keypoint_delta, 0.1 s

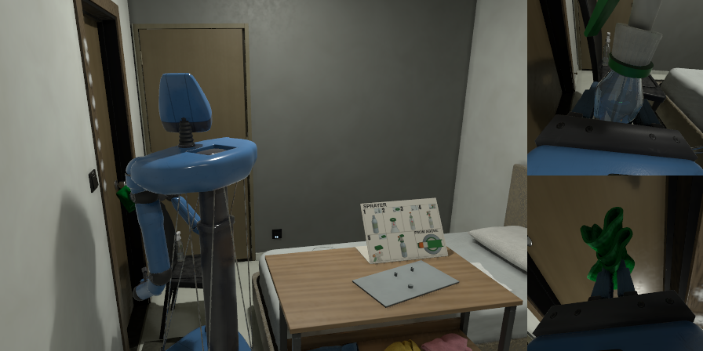R -733 653 1981, -99 5 11, -11 -1 -99, 13. L -617 1103 1893, 11 18 98, 99 0 -11, 56. Base. Camera 1735, -1 27 96, 100 2 0

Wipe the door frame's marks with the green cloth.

R495494453494495459504495470 L500500500490499501511499499 B500500500
